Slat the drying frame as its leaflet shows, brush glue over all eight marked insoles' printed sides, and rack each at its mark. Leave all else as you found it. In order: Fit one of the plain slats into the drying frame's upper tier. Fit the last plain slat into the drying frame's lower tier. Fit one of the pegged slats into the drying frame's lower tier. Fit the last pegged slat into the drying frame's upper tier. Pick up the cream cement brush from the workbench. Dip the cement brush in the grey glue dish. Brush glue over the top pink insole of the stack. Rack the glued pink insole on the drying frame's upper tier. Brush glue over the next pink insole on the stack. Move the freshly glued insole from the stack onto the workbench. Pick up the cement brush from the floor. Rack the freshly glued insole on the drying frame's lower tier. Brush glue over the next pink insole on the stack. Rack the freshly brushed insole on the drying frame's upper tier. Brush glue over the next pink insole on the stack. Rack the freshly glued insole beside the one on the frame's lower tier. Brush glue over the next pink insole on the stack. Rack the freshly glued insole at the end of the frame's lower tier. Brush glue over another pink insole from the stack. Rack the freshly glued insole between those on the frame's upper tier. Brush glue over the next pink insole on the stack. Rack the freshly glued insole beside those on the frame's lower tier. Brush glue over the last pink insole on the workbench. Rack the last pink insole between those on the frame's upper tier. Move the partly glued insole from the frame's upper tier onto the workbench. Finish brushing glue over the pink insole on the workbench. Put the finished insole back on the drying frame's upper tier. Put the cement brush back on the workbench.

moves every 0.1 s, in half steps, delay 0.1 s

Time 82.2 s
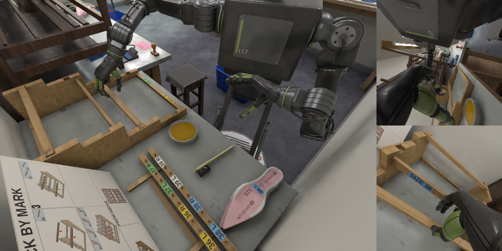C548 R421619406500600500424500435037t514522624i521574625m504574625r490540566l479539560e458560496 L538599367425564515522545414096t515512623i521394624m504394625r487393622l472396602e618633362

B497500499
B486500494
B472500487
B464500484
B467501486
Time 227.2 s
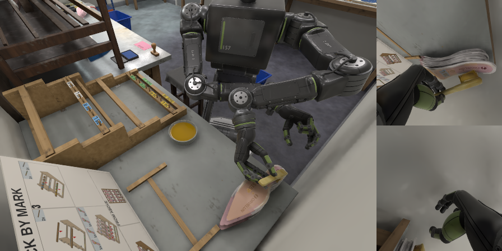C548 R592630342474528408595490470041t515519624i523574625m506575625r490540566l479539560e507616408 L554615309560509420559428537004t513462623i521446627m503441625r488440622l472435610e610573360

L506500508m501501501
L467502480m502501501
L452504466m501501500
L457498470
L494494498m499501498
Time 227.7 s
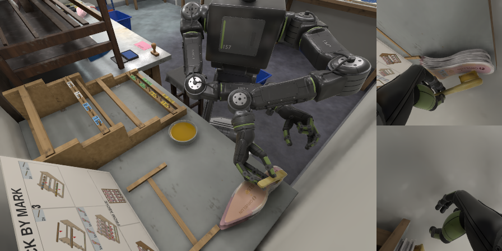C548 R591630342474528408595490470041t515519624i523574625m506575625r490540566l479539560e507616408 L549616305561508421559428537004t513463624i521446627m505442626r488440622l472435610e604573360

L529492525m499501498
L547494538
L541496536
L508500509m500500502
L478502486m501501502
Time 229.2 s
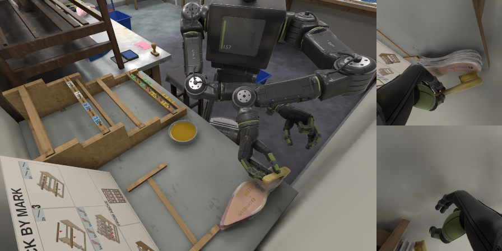C548 R592630342474528408595490470041t515519624i523574625m506575625r490540566l479539560e507616408 L553616308560508421559428537004t513463623i521446627m504441626r488440622l472435610e609573360

hold
Lm500502499
hold
L508498509
L524496524
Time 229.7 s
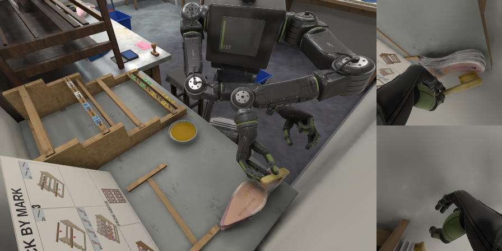C548 R592630342474528408595490470041t515519624i523574625m506575625r490540566l479539560e507616408 L554616309560509420559428537004t513463623i521446627m503442625r488440622l472435610e610573360

L520496517
L490498494
hold
L508498512
L520486517e520486501
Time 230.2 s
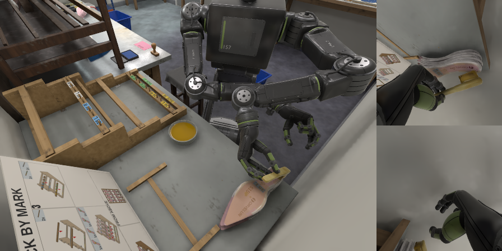C548 R591630342474528408595490470041t515519624i523574625m506575625r490540566l479539560e507616408 L555616311560508421559428537004t513463623i521446627m503442625r488440622l472435610e612573360

L502468501
L484452491
L484440494501502498500m501499500
L483430501504508493500m502499500
L476426506509516484500
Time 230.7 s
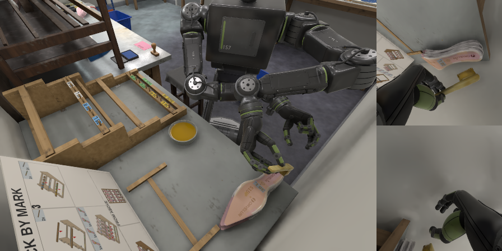C548 R592630342474528408595490470041t515519624i523574625m506575625r490540566l479539560e507616408 L554603310558508419558426534004t514462623i522445627m504441625r488442621l472435610e611566360

L468432506513522479500t501489496
L464442505514524478500i499509497m499500500
L464452505514524475500e478464507
L464454505514524475500e476462509
L465454507515524476500
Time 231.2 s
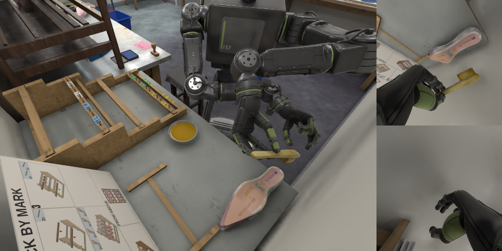C548 R592630342474528408595490470041t515519624i523574625m506575625r490540566l479539560e507616408 L544588310542508410545412512004t514462623i521444627m504441625r488442621l472435610e606555362

L465452507514524478500
L465452504513524476500
L464452505513524476500
L464452505515524476500
L465452504515524476500
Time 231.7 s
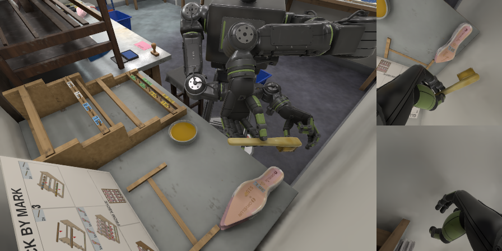C548 R592630342474528408595490470041t515519624i523574625m506575625r490540566l479539560e507616408 L534576311523514404524403491004t514462623i521444627m504441625r488442621l472435610e598548365

L465454504513524476500
L465454507513524476500
L464452505513524476500
L464452505513524476500
L465452504513524476500
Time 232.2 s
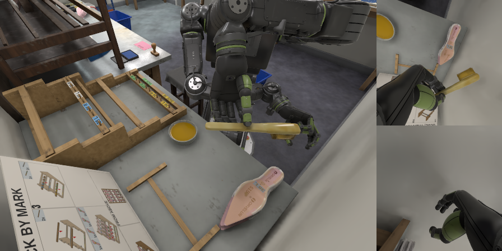C548 R592630342474528408595490470041t515519624i523574625m506575625r490540566l479539560e507616408 L524564311506524403498403476004t514462623i521444627m504441625r488442621l472435610e587541370

L465454504513524476500
L470462503511520481500
L480474504508514488500
L489484504504508493500
L493488502501504496500
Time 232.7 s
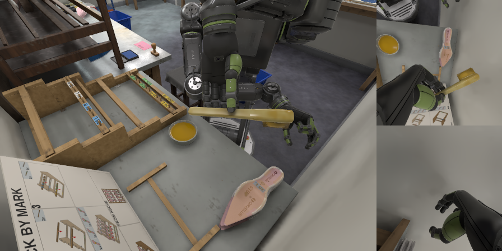C548 R592630342474528408595490470041t515519624i523574625m506575625r490540566l479539560e507616408 L517556312496533406480407468004t514462623i521444627m504441625r488442621l472435610e576538376

L496492502500502497500
hold
hold
L500496503
hold
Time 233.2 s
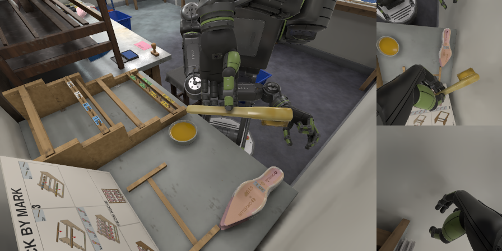C548 R592630342474528408595490470041t515519624i523574625m506575625r490540566l479539560e507616408 L516556312495533406478408468004t514462623i521444627m504441625r488442621l472435610e574538377

hold
hold
hold
hold
hold
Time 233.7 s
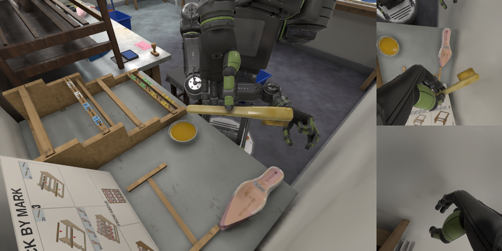C548 R592630342474528408595490470041t515519624i523574625m506575625r490540566l479539560e507616408 L516555312495533406478408468004t514462623i521444627m504441625r488442621l472435610e574538377

hold
hold
hold
hold
hold
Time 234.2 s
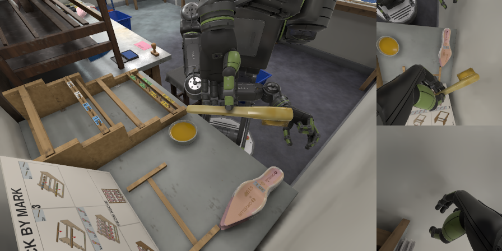C548 R592630342474528408595490470041t515519624i523574625m506575625r490540566l479539560e507616408 L516555312495533406478408468004t514462623i521444627m504441625r488442621l472435610e574538377

hold
hold
hold
hold
hold
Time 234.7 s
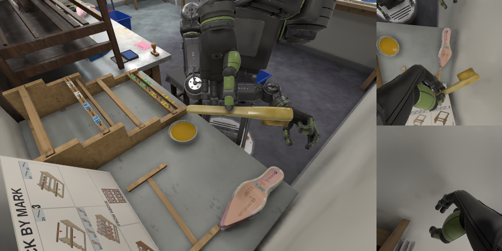C548 R592630342474528408595490470041t515519624i523574625m506575625r490540566l479539560e507616408 L516555312495533406478408468004t514462623i521444627m504441625r488442621l472435610e574538377

hold
hold
hold
hold
hold
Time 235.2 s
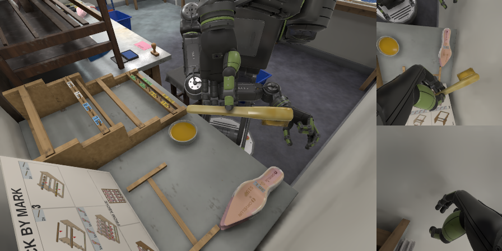C548 R592630342474528408595490470041t515519624i523574625m506575625r490540566l479539560e507616408 L516555312495533406478408468004t514462623i521444627m504441625r488442621l472435610e574538377

hold
hold
hold
hold
hold
